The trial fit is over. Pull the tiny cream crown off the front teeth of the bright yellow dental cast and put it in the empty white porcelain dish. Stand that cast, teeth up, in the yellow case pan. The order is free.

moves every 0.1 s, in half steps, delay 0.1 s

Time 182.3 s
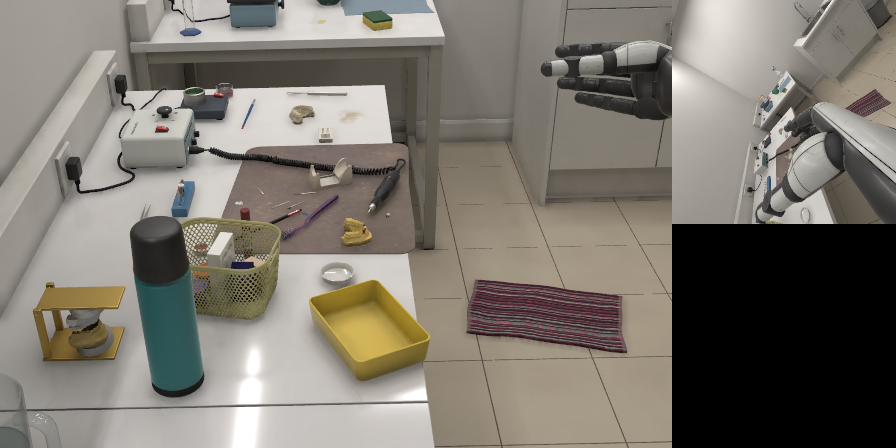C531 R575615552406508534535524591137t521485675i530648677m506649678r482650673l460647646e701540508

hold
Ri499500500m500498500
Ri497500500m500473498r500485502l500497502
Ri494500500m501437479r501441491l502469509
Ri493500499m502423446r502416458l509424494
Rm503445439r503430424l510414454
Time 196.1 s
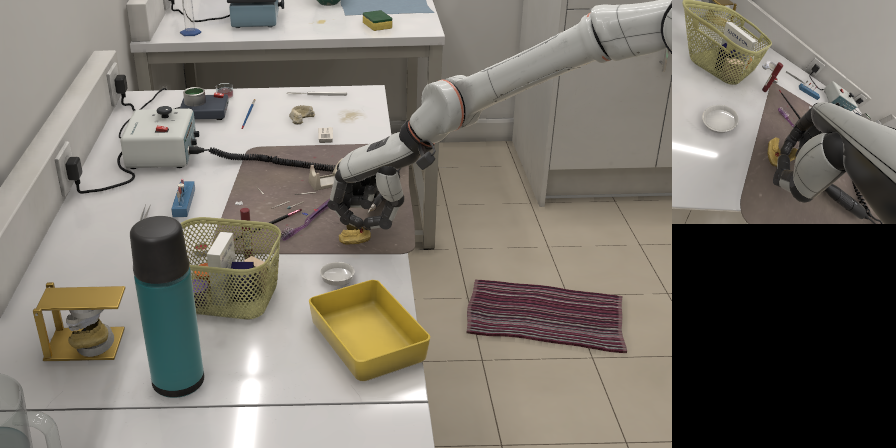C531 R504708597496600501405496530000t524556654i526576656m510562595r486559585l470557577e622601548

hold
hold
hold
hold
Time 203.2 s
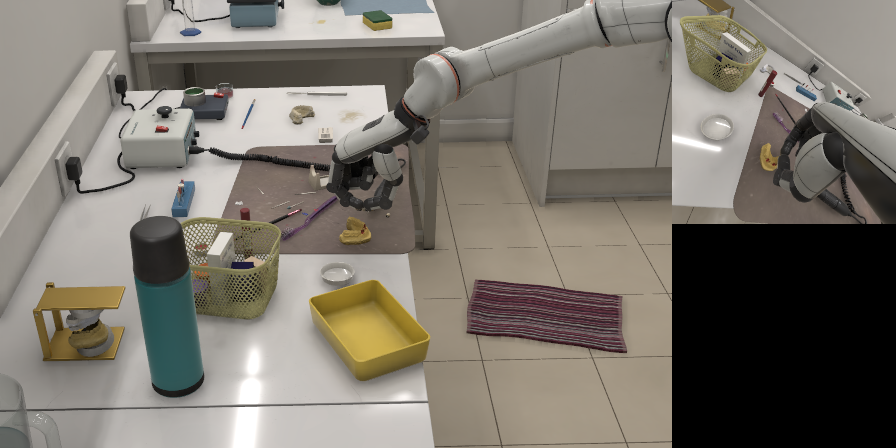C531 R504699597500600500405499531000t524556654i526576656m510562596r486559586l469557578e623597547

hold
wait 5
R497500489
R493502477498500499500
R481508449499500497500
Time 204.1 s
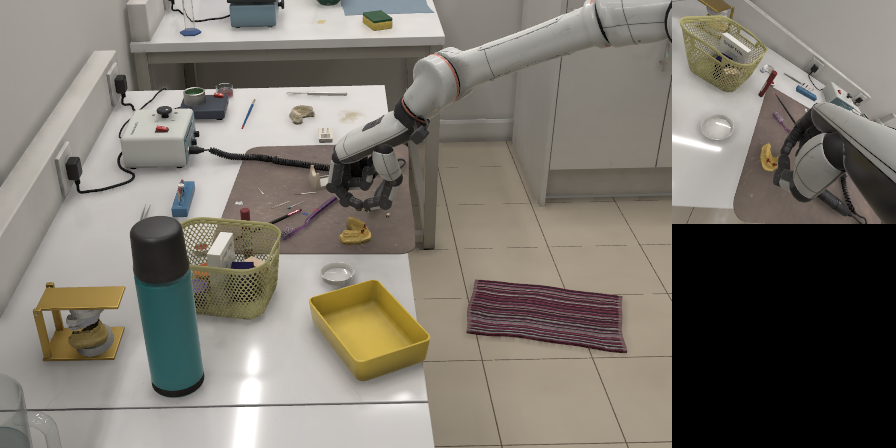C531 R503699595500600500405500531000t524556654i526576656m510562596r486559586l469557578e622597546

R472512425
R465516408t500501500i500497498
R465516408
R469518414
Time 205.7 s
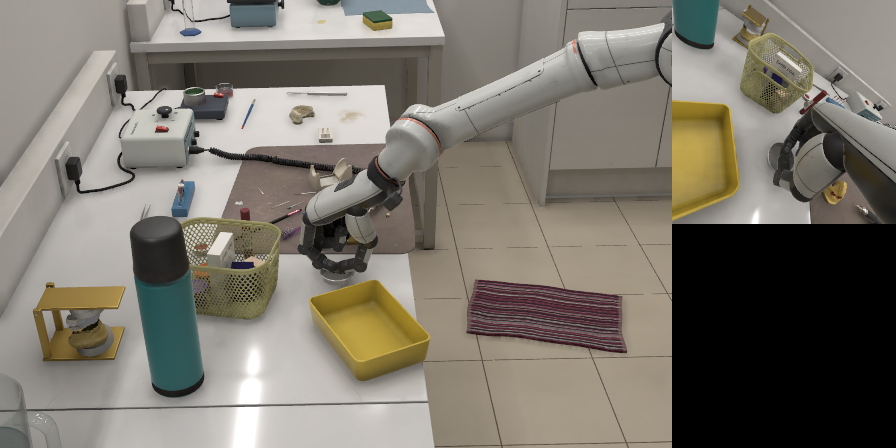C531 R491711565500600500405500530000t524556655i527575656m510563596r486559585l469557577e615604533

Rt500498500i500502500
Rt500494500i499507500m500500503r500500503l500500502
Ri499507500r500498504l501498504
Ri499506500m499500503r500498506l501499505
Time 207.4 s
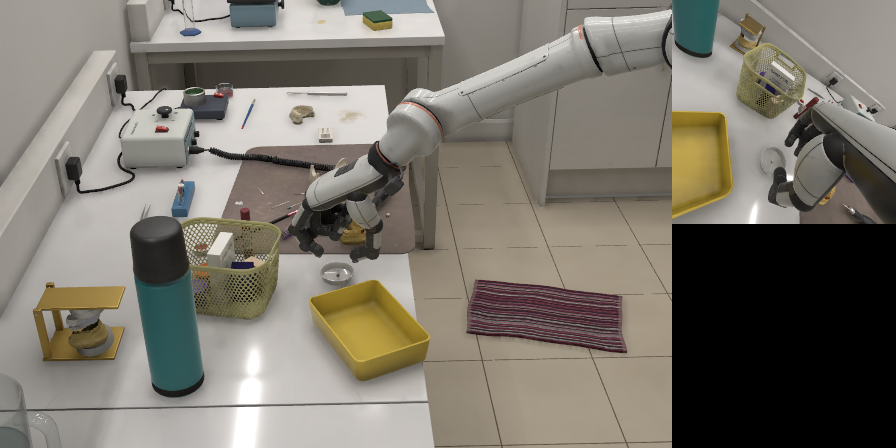C531 R492701566499600504404498529035t521528663i522607666m509562605r486557593l469556585e617596532

R514488521535480503500t502483509i500515507
R513492525537476504500t500484503i500516501
R515494526534472505500t501482501i500517500
R516496528530470506500t502481500i500517500
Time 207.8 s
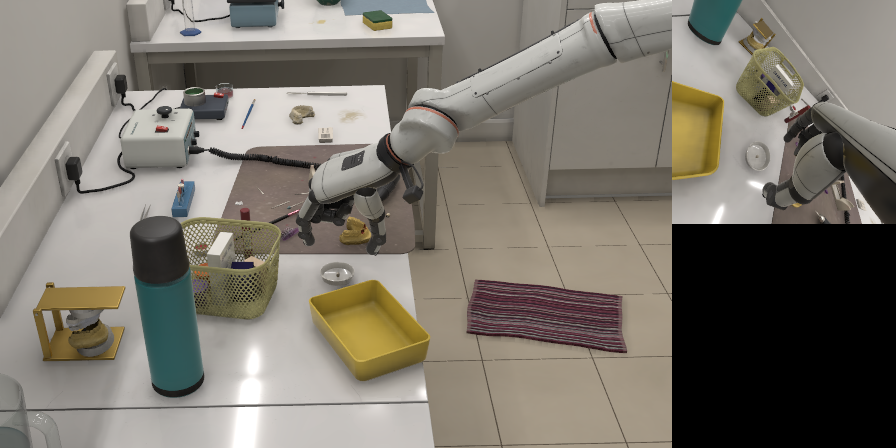C531 R494699573494596528401490511066t522508676i521628678m509562605r486557593l469556585e619590531

R516496528526470504500t499484500i500514500
R514494528522470503500t498490499
R515496526518474504500
R513498523514476502500
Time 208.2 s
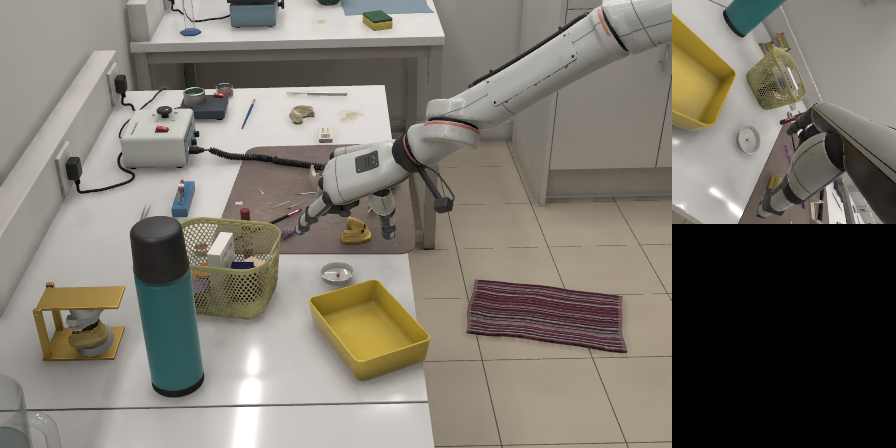C531 R496697580482588543402487486094t522488676i521645677m509562605r486557593l469556585e622587534

R513498519510478501500
R513496523511474499500
R516496528511468499500
R518494533511464497500
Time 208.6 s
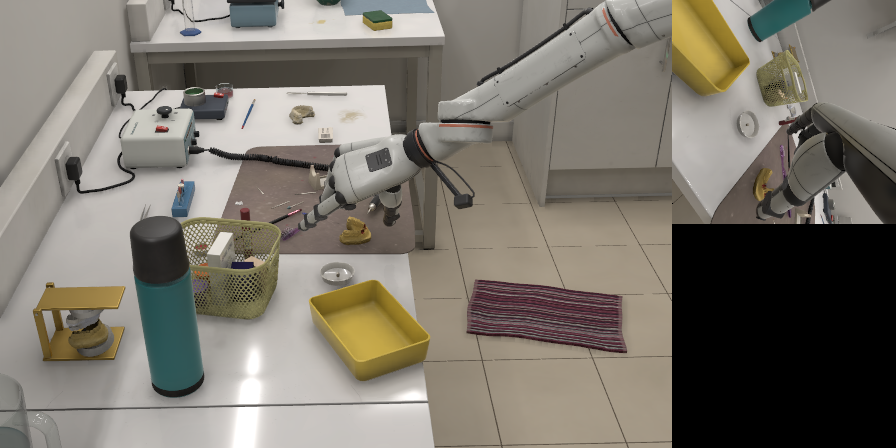C531 R497696585472584547407488466095t522488676i521645677m509562605r486557593l469556585e624586539

R518496533512464496500
R515494532512464496500
R513494530511468493500
R511496523508478494500
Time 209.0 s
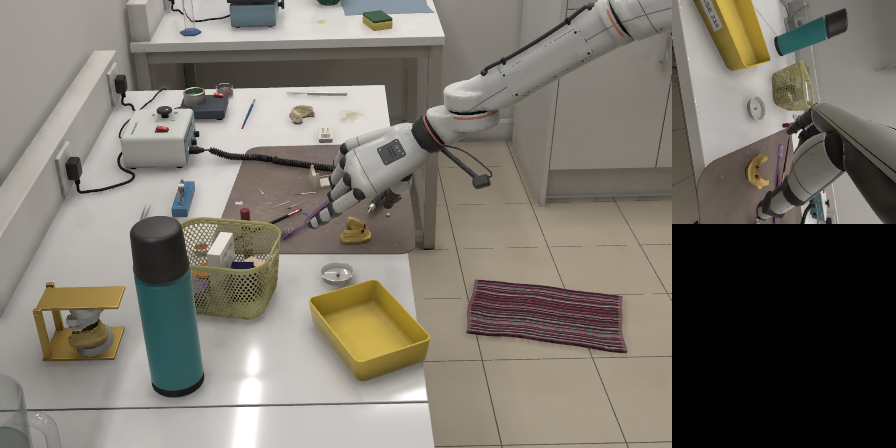C531 R499696591463580547418494444095t522488676i521645677m509562605r486557593l469556585e626588544

R508498513504486495500
hold
hold
hold
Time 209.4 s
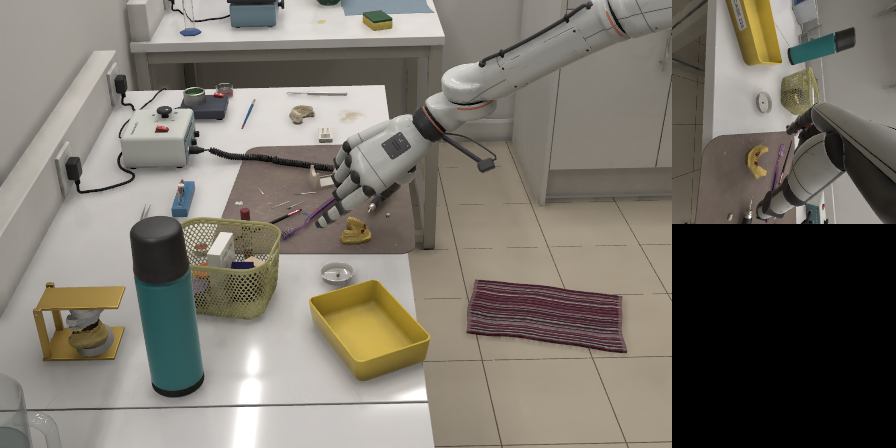C531 R501695595460580545425500434095t522488676i521645677m509562605r486557593l469556585e627590547

hold
R501496498502500501500
hold
R503498499
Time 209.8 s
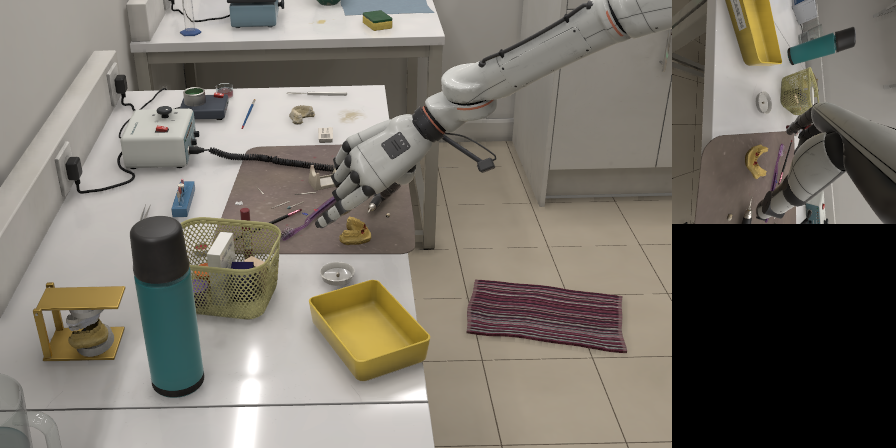C531 R501695595460580545425500434095t522488676i521645677m509562605r486557593l469556585e627590547

R502498501t500499500i501501500
Rt500498500i501502500
Rt500498499i500503499
Rt500498499
hold
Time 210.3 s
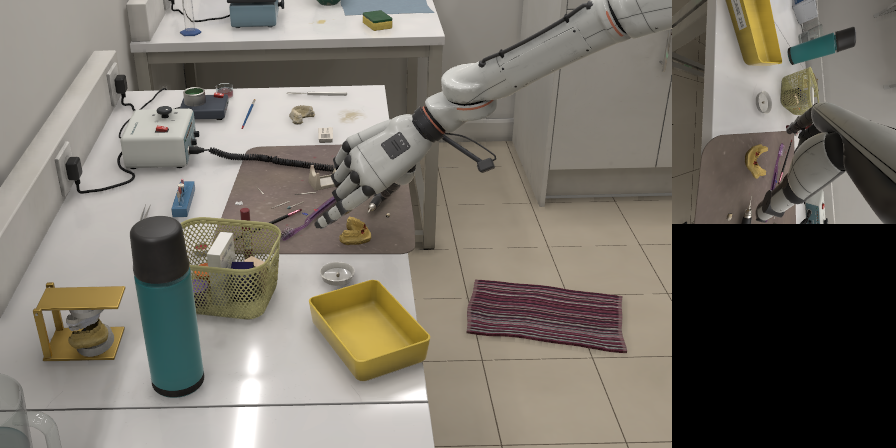C531 R501695595460580546425500434097t521486676i522646677m509562605r486557593l469556585e627590547

hold
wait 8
R501500498t500510502i500497501
R501504498t500515502i500492501
R501514498500498500500t500517501i500489500
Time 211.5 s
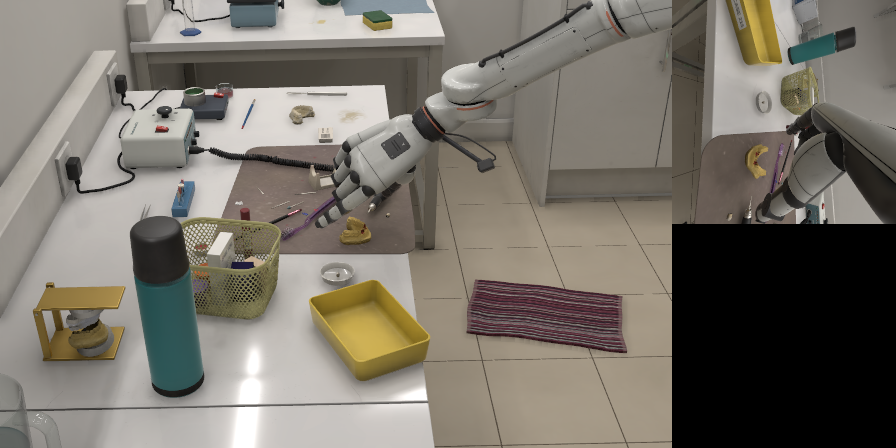C531 R501696595460580546425500434096t522486675i521644678m509562605r486557593l469556585e626590547

R500524500t500513500i500489499
R500532500499498502500t500512500i500491499
R500534500499496502500t500513500i500488500
R501532498t500514500i500486500
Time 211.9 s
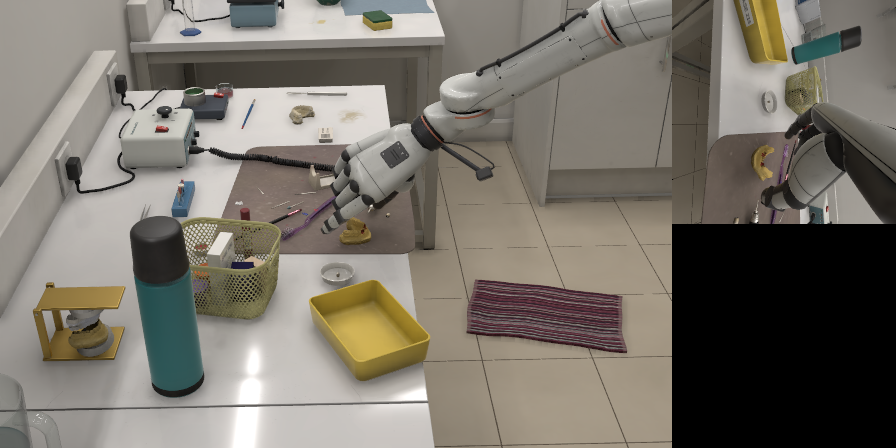C531 R500702595459580545426500433066t522508677i522628678m509562605r486557593l469556585e625595549

R500526500500498500500t500511500i500487500
R503518499t500510500i500487500
R502508501t500509500i500488500
Rt500509500i500488500
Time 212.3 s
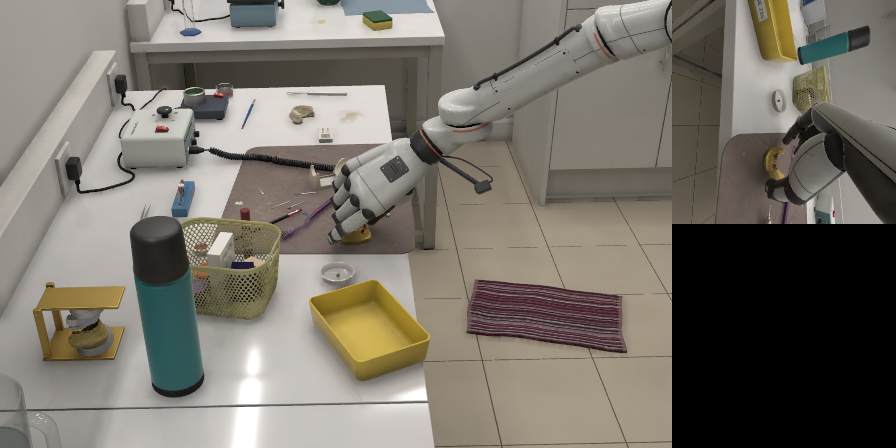C531 R500707595459580544427500432045t522521677i522613678m509562605r486557593l469556585e624598550

Rt500509500i500488500
Rt500509500i500490500
Rt500500499i500499500
Rt501505499i501494499m500500497r499501498l501500498
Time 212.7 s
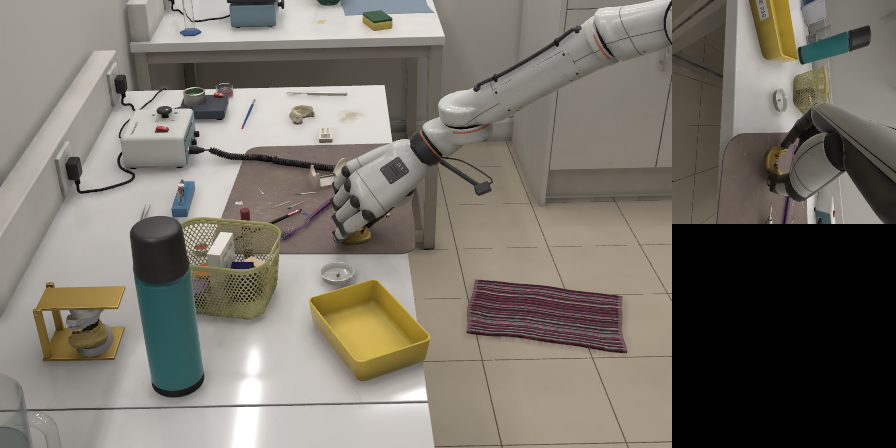C531 R500707595459580544427500432032t521529677i521602679m509562605r486557593l469556585e624598550

Rt501511497i502488497m500499495r500500496l501501496
Rt501514498i502487497r500500496
Rt500516497i501485497m500500495r500500496l501501496
Rm500500495r500500496l501501497
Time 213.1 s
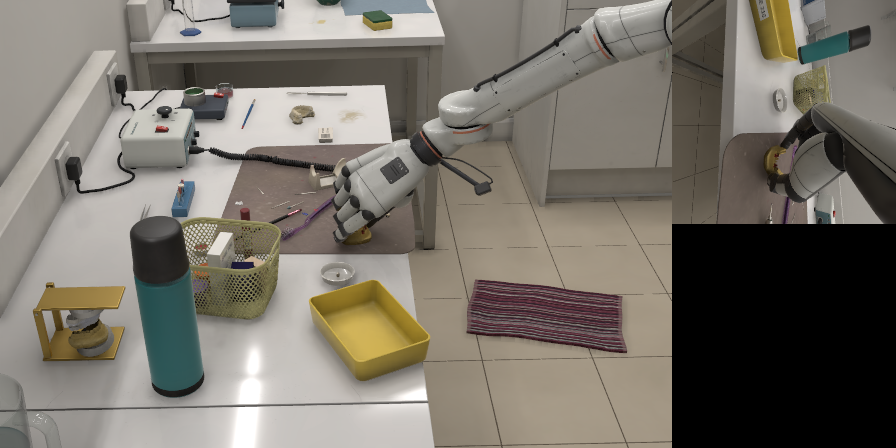C531 R500707595459580544427500432030t522529676i522600678m509561601r486557589l470557581e624598550

R503490499r500501496l501501497
R501478498m500500496r500501496l500501497
R501452496500498500500t501515498m500500496r500501496l500500497
R501432490500496500500m500500496r499501496l500501497
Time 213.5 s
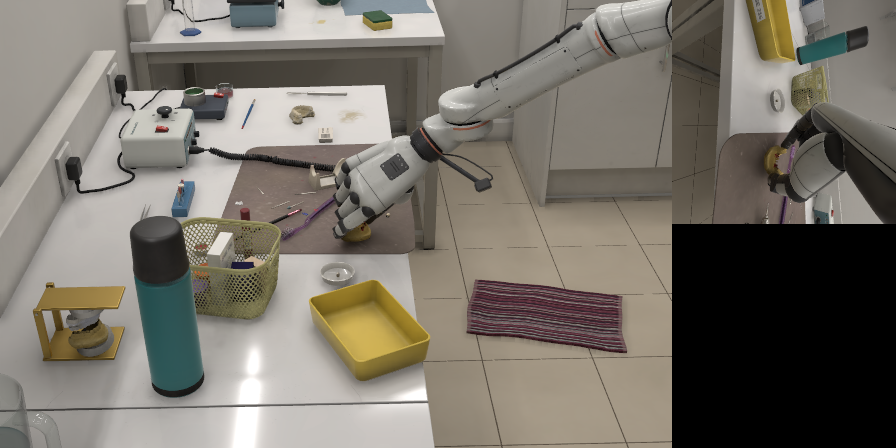C531 R500705595459580544427500432030t521530676i521600678m509562595r486558585l470558577e624597549

R502428467501488498500m500501496r499501496l500501497
R504440438499476496500
R503464408497466495500m500502498r500502498l500501498
R504486392497458495500
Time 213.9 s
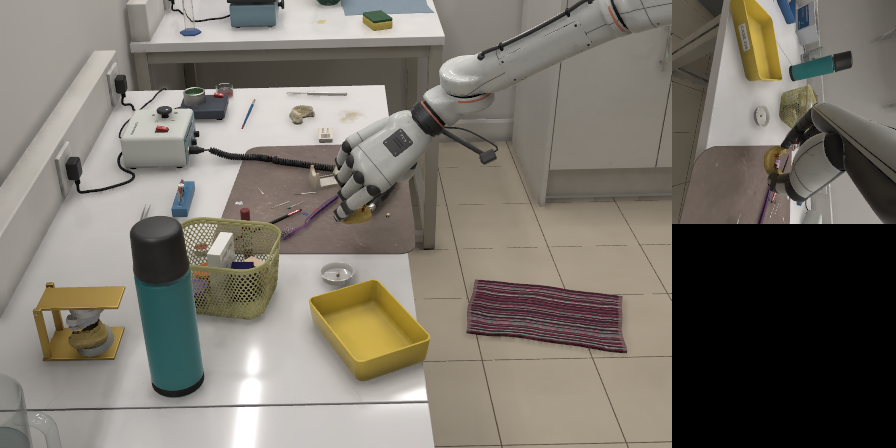C531 R500691585454580538436501423031t521530677i521600678m509563590r486559580l469559573e627588546

R503498381497454497500
R503500381494452498500
R505502384496452499500
R503504381496450499500
